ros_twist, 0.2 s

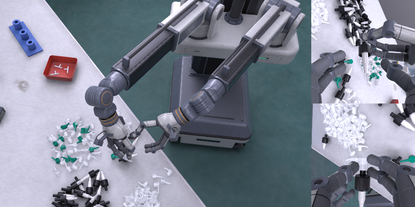R 727 -407 154, 34 35 -87, -39 -79 -47, 11, tips 0 -15 145, 12 14 146, -12 13 146. L 682 -353 173, 40 -75 -54, -20 -64 74, 56, tips 0 37 146, 12 -36 146, -12 -36 146. Camera 1194 -308 1208, -55 -1 -84, -9 99 5

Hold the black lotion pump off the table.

right_twist: {linear: {x: 0.000, y: 0.000, z: 0.000}, angular: {x: 0.00, y: 0.00, z: 0.00}}
right_gripper: {position: 0.000}
right_thumb: {thumb_x: 0.000, thumb_y: 0.000, thumb_z: 0.000}
right_index: {index_x: 0.000, index_y: 0.000, index_z: 0.000}
right_middle: {middle_x: 0.000, middle_y: 0.000, middle_z: 0.000}
left_twist: {linear: {x: 0.007, y: -0.007, z: -0.002}, angular: {x: 0.02, y: 0.02, z: 0.00}}
left_gripper: {position: 0.052}
left_thumb: {thumb_x: 0.000, thumb_y: -0.022, thumb_z: 0.000}
left_index: {index_x: 0.000, index_y: 0.021, index_z: 0.000}
left_middle: {middle_x: 0.000, middle_y: 0.021, middle_z: 0.000}
